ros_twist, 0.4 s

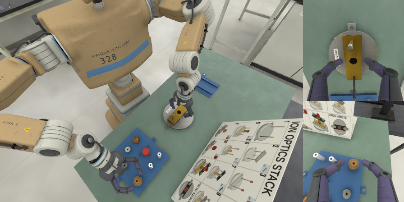R 548 -261 93, 63 23 -75, 34 -94 0, 41, tips 0 -29 146, 0 28 147. L 441 79 49, -1 -1 -100, 99 14 -1, 55, tips 0 36 145, 0 -36 146. Base. Camera 621 -205 663, -44 30 -85, 63 78 -5

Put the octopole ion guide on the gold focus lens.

right_twist: {linear: {x: 0.000, y: 0.001, z: 0.000}, angular: {x: 0.00, y: 0.00, z: 0.00}}
right_gripper: {position: 0.041}
right_thumb: {thumb_x: 0.000, thumb_y: 0.000, thumb_z: 0.000}
right_index: {index_x: 0.000, index_y: 0.000, index_z: 0.000}
left_twist: {linear: {x: -0.054, y: 0.136, z: 0.043}, angular: {x: 0.00, y: 0.00, z: 0.00}}
left_gripper: {position: 0.054}
left_thumb: {thumb_x: 0.000, thumb_y: -0.002, thumb_z: 0.003}
left_index: {index_x: 0.000, index_y: 0.005, index_z: 0.000}
cmd_vel: {linear: {x: 0.000, y: 0.000}, angular: {z: 0.000}}
